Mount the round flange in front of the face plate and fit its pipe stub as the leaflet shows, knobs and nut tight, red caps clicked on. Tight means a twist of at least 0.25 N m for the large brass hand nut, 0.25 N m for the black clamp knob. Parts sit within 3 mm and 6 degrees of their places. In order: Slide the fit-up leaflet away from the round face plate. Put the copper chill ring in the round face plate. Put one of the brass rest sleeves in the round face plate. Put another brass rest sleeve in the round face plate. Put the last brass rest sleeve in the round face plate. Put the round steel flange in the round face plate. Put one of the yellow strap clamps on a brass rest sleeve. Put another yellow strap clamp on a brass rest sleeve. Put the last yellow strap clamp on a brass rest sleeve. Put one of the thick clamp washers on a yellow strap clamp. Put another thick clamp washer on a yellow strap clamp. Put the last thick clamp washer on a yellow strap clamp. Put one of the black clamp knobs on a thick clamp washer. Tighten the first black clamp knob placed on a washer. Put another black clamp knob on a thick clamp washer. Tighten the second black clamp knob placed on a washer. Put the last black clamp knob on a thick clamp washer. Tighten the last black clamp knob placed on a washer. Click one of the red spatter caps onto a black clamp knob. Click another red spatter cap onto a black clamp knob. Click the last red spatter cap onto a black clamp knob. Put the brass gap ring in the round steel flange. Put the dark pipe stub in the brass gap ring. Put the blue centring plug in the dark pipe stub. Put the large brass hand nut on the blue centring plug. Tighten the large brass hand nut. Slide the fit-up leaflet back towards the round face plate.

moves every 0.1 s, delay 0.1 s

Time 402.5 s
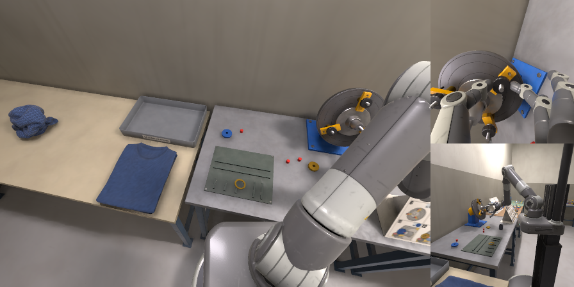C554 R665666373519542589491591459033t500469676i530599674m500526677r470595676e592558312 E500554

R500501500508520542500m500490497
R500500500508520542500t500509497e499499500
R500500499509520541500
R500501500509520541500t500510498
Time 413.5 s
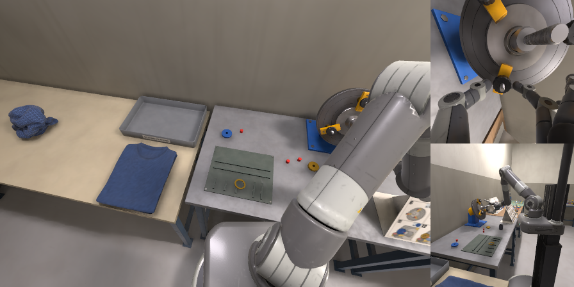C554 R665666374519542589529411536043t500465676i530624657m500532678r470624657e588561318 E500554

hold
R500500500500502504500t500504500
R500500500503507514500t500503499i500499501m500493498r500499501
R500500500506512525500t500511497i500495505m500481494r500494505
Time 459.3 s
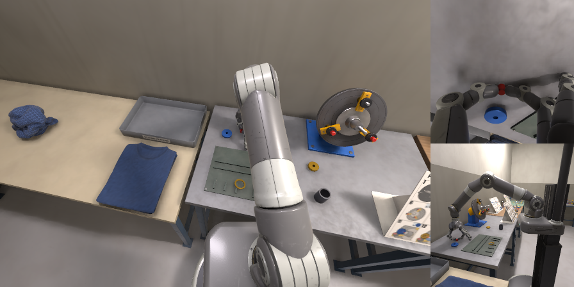C554 R537710420488599494537499407010t500481657i530614665m500515659r470607669e526582348 E500554

R501481500501501501500i500492505r500493504
R509474497502503500500i500492505r500493504
R518471492504506499500i500492505r500494503
R527468488506511499500i500492505r500494503
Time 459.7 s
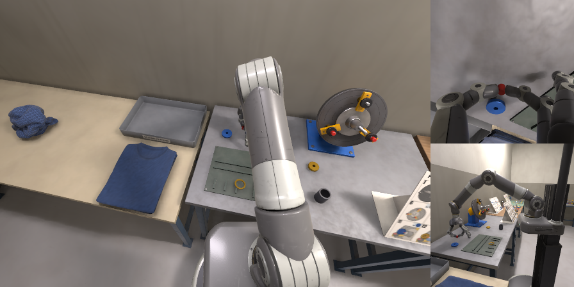C554 R541699418488599498533502405010t500481657i530604672m500515659r470598674e527573343 E500554

R534466485507516498500i500493504
R539467484508519498500
R540470483510520499500e513464471
R541472482511522500500
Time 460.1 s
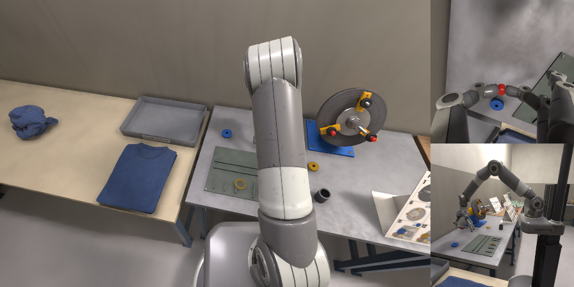C554 R557685412492599515506515401010t500481657i530597676m500515659r470595676e531556331 E500554

R542472481512524501500
R541473481514525503500
R541473482515526504500
R540474483515526506500
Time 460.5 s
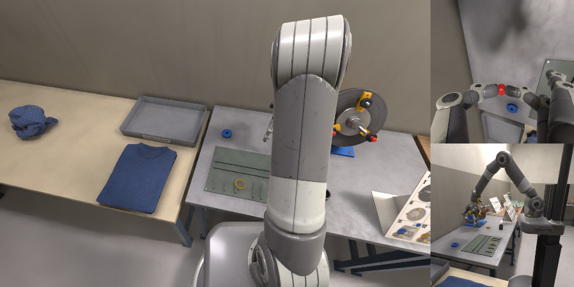C554 R576673404498593538467535412010t500481657i530597676m500515659r470595676e539543316 E500554

R537476483516524507500
R533479484515522507500
R530481486514520508500
R529481488514518509500
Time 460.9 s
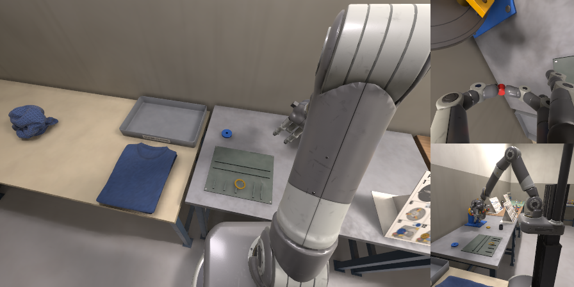C554 R591663398504582558436546439010t500481657i530597676m500515659r470595676e549535302 E500554

R532479487515519511500
R537476485518520513500
R541474484520520514500
R543473484520519515500
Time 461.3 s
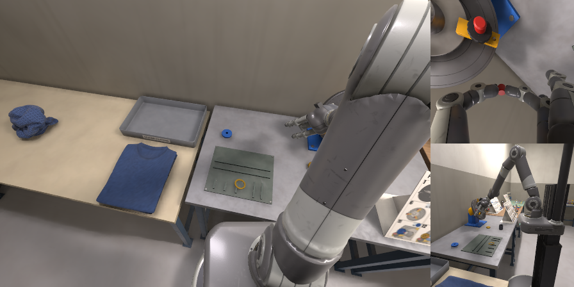C554 R607652392510566575414543474010t500481657i530597676m500515659r470595676e554532294 E500554

R543474485519517516500
R543474486519515516500
R544474487518513516500
R545476488517511515500
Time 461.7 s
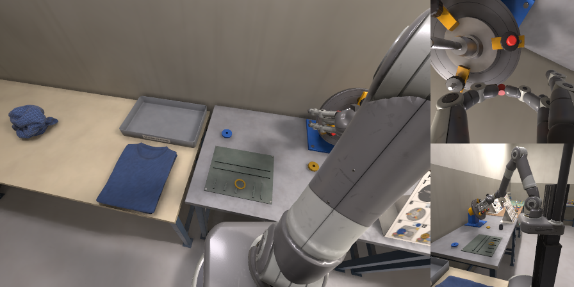C554 R627640386516546587403523506010t500481657i530597676m500515659r470595676e561533292 E500554

R542479491515508514500
R537482495513506512500
R530487499510505508500
R521493502507503505500
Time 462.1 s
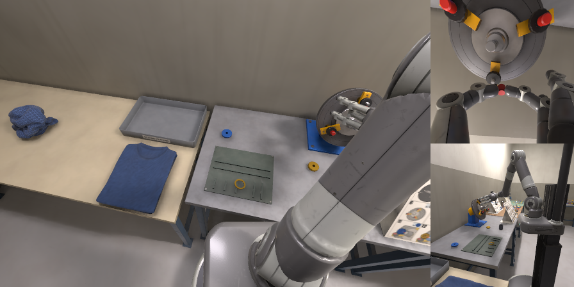C554 R643632383519532593402503519010t500481657i530597676m500515659r470595676e569536295 E500554

R512498506504501503500
R506503509
R502503507
hold
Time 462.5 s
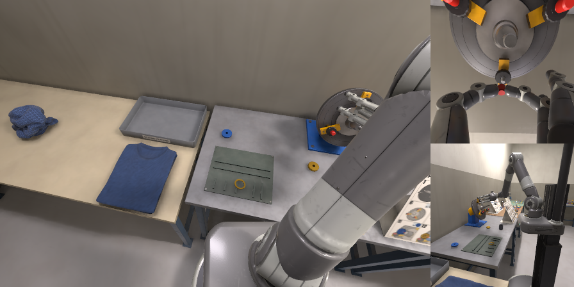C554 R647632386519529594402499520010t500481657i530597676m500515659r470595676e572538298 E500554

hold
hold
hold
hold
R499501501499500501500
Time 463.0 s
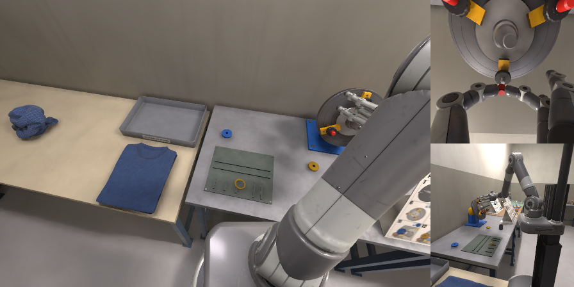C554 R647632386519529594402499520010t500481657i530597676m500515659r470595676e572538298 E500554

R499503503497498502500
R499503503496497502500
R500503503
R501501503499500500500
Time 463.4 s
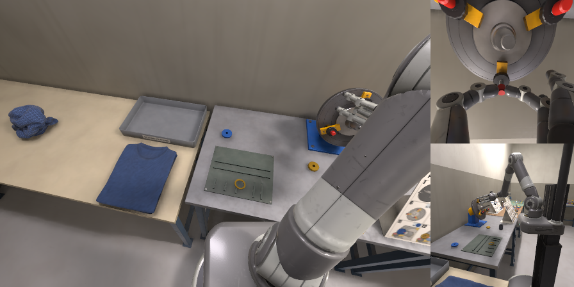C554 R647633387516533593402498517010t500481657i530597676m500515659r470595676e572539299 E500554

R500502504
R501502504
R501502504
R501502504
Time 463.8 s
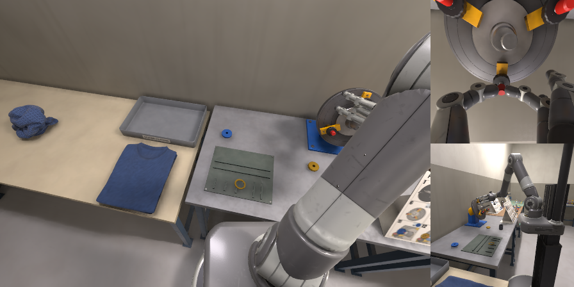C554 R647634389516534593402498517010t500481657i530597676m500515659r470595676e572539300 E500554

R501502504
R500501503
R500501502
R500500501
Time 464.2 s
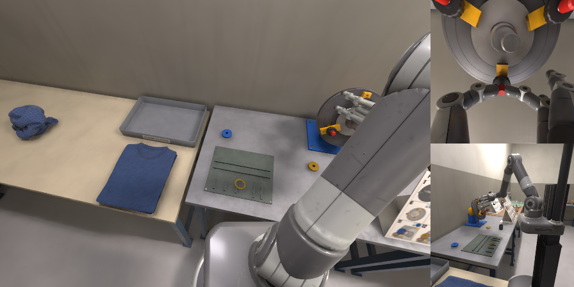C554 R647635390516534593402498518010t500481657i530597676m500515659r470595676e573540301 E500554

hold
hold
R501501503t500507497i500500499m500487493r500501500
R501502505t500509496m500483491
R501503506t500510496i500499500m500482491
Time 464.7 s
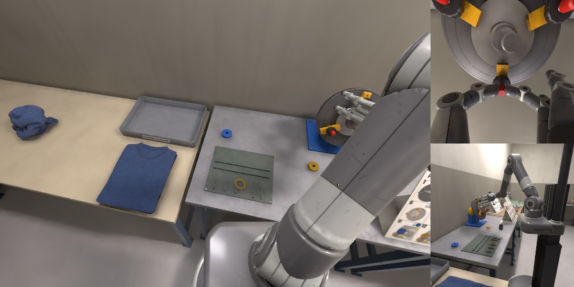C554 R648635391516533593402498518010t500481657i530596676m500515659r470595676e573540301 E500554

R502503508i500498501r500499500
R502503507
hold
R501501503
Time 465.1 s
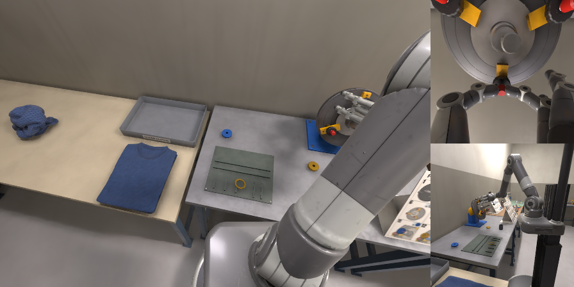C554 R648635392516533593402498518010t500482656i530595676m500515659r470595676e574541302 E500554

R500500500
R500499499
R500499498
hold
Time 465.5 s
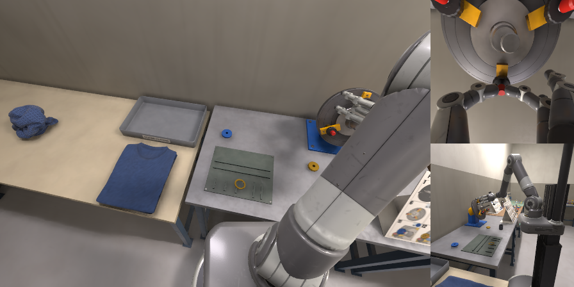C554 R647635390516534593402498518010t500481657i530594676m500514660r470595676e573540301 E500554

R500499499
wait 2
Rt500505497m500490495
Rt500499500m500499500
Rt500498500m500501500
Rt500497500m500503500
Rt500497500m500503500
hold
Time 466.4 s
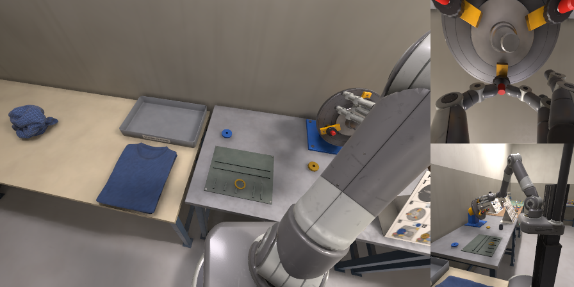C554 R647634390516533593402498518015t500479658i530594676m500517661r470595676e573540300 E500554

Rt500499500m500501499
Ri500507497m500501499r500507497
R499498495t500501500i500517491r500516492
R497494486i500517490m500501500r500517491
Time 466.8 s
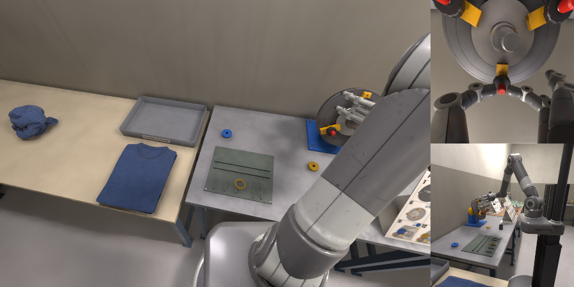C554 R647634389516534593402498518018t500477658i530602673m500519660r470602673e572539300 E500554

R495492482i500516489r500516489
R493494484499499499500i500515489r500514490
R487501487497498497500i500511491r500511491
R478509488495496493500i500507495r500507494
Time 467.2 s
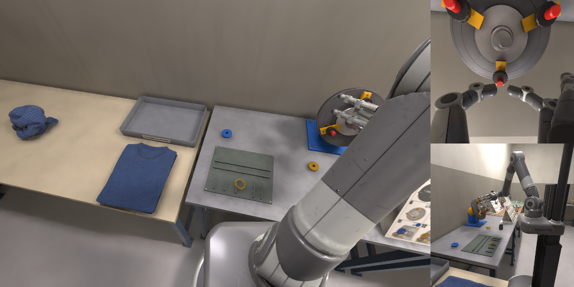C554 R644632382516535592401501516018t500478658i530621660m500519660r470622659e569536294 E500554

R469517489493494489500
R462524492490492486500r500503497
R458529494487489483500i500501499
R458530495486487482500
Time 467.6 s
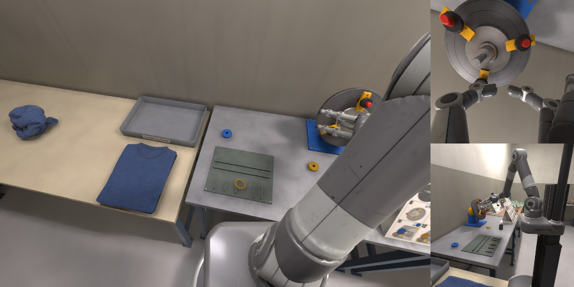C554 R628642378513545588403524502018t500478658i530624657m500519660r470620661e563533291 E500554

R459530495484485482500r500503497
R459531495483483481500
R459530495482482481500r500503497
R459529494481480482500r500503497
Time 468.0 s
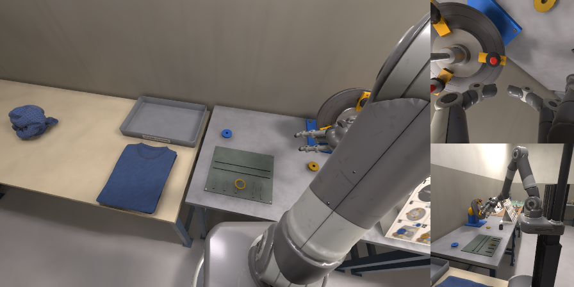C554 R609656375508563577417548470018t500478658i530625657m500519660r470618663e557531291 E500554

R458528492480477484500r500503497
R457528491480475485500
R458526490481475487500
R459522488482476489500
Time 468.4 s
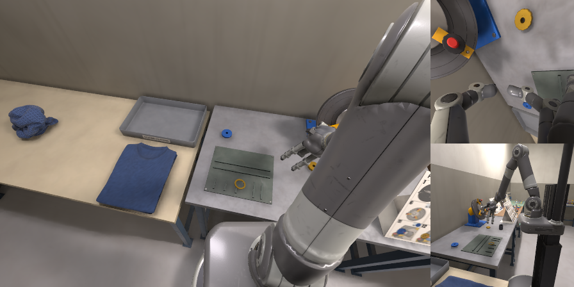C554 R590669371500582558449550430018t500478658i530625657m500519660r470616665e552531291 E500554

R460520487483476491500r500506495
R460519486484477493500
R459519485484477495500
R458519483484477497500r500505496
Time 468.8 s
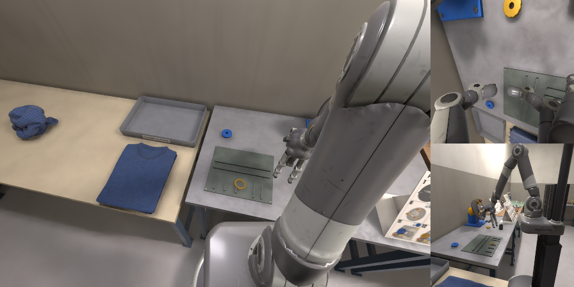C554 R575676365495592539480537409018t500478658i530625657m500519660r470618663e548531292 E500554

R456519481485478498500r500505496
R455518480486479499500r500505496
R455517479487479500500r500504496
R456518479488481502500
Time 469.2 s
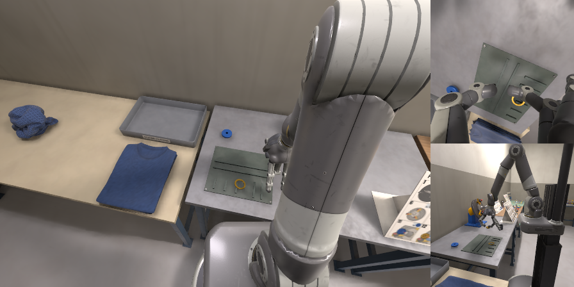C554 R553686355489599512518514403018t500478658i530625657m500519660r470623659e538533300 E500554

R457519480489483503500r500503497
R459519481490485503500
R463519483492487502500r500505496
R472519486494491502500
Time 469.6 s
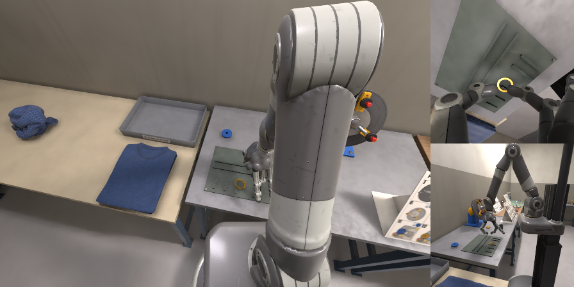C554 R534694346485599495541501409018t500478658i530625657m500519660r470623659e531538307 E500554

R482518491496495502500r500502498
R491515496
R497511498
R500505499
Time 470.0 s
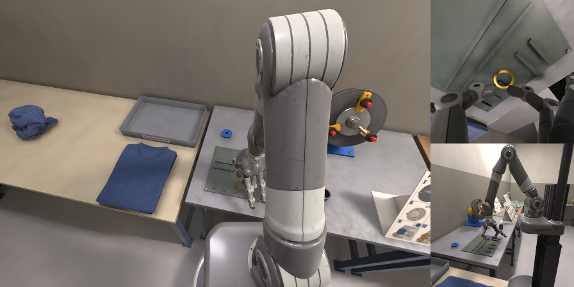C554 R529701343484598490545498411018t500478658i530625657m500519660r470625657e529542314 E500554

R500502500
hold
hold
hold
Rt500495500m500505500
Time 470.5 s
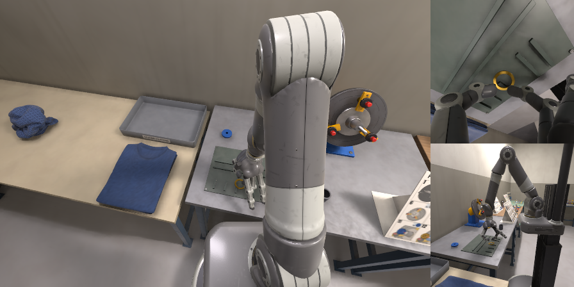C554 R529702343484598491545499411018t500478658i530625657m500519660r470625657e529542314 E500554

Rt500486500m500514500
Rt500485501m500514500
hold
hold
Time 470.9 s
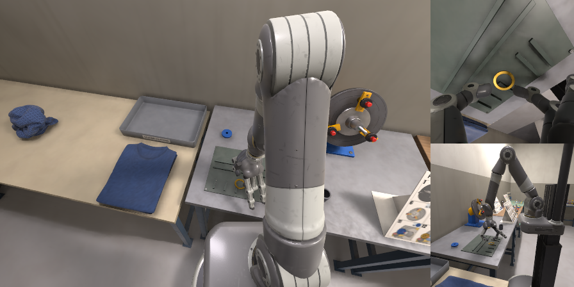C554 R529702343484598491545499411044t500465658i530625657m500533660r470625657e529542314 E500554

hold
Rt500499500
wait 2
R500508496500499500500
R500515493
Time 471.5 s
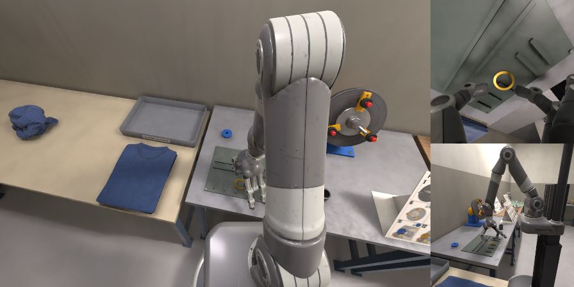C554 R529702343484598491545499411048t500463658i530625657m500534660r470625657e529543315 E500554

R501516495
R500513498
R500507499
hold
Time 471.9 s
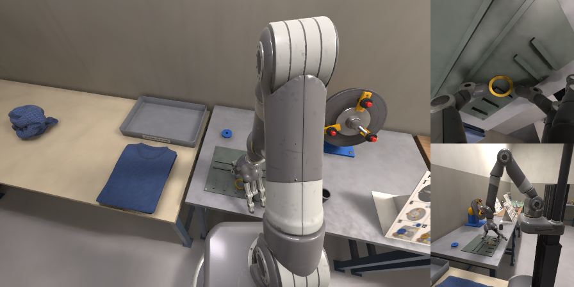C554 R529708341484598490546499411048t500463658i530625657m500534660r470625657e531546320 E500554

hold
R500500500t500504500m500496500
Rt500505500m500495500
Rm500495500
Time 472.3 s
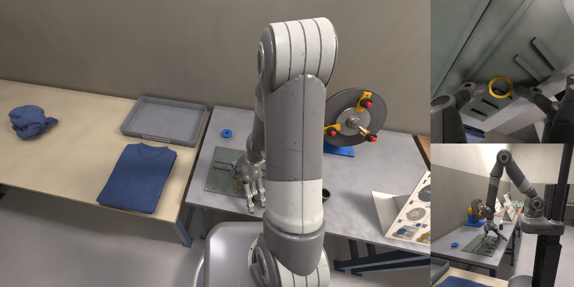C554 R529709341484598490546499411045t500464658i530625657m500532660r470625657e531546320 E500554

Rt500498500m500495500
Rt500503499i500499501m500498499r500499501
Rt500506498i500495505m500495498r500495505
Rt500508497i500493506m500493497r500493506
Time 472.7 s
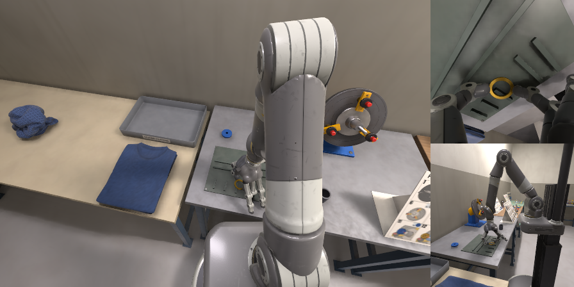C554 R529708341484598490546499411042t500465658i530624657m500530660r470624657e531546320 E500554

Rt500507498i500493506r500492506
Ri500492506r500491507
Ri500492506r500494504
Ri500492506r500497502
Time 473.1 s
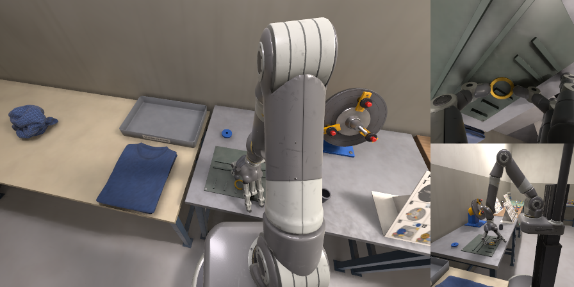C554 R529708341484598490546499411042t500466659i530615665m500531660r470611669e531546320 E500554

R500499500i500492505
R500491500i500492505r500502499
R502483500
R508480502501502500500i500493504
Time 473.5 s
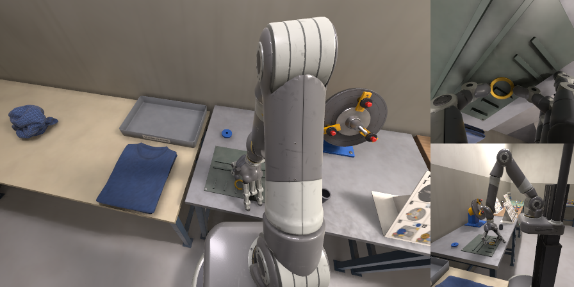C554 R529706341484598490545499411042t500466659i530606671m500531660r470606671e530543316 E500554

R517481505502505499500
R529480509503509498500
R540480511504514498500i500496502
R546481512505517498500
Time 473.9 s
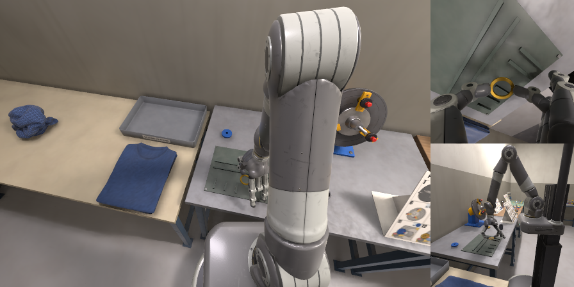C554 R539697344485599496536502407042t500466659i530601674m500531660r470608670e534538308 E500554

R548483513506519498500
R548483514507521498500
R548483513508522498500i500498501
R548483512510524499500
